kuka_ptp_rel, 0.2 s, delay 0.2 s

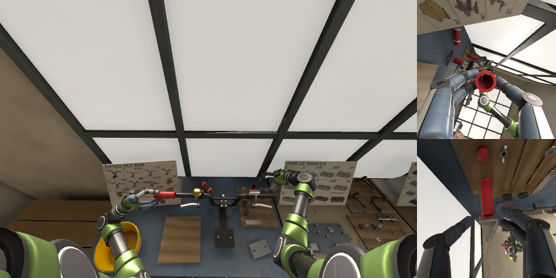R joints 34 13 83 55 -79 161, 539 -323 914, 1 71 -71, -100 1 0, 45, tips 0 -32 145, 12 31 146, -12 31 147. L joints 47 -6 89 121 -105 106, 418 259 1017, 40 -91 -13, 26 -3 97, 23, tips 0 20 145, 12 -21 146, -12 -19 146. Torso joints 693. Base. Camera 115 0 1703, 72 1 -69, 1 -100 0

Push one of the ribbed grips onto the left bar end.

R: PTP_REL {A1 0.05, A2 0.05, A3 -0.10, A4 0.04, A5 -0.02, A6 -0.07}
R: GRIP(45.9)
L: PTP_REL {A1 -0.78, A2 -0.83, A3 0.79, A4 -0.04, A5 0.64, A6 -0.46}
L: GRIP(8.1)
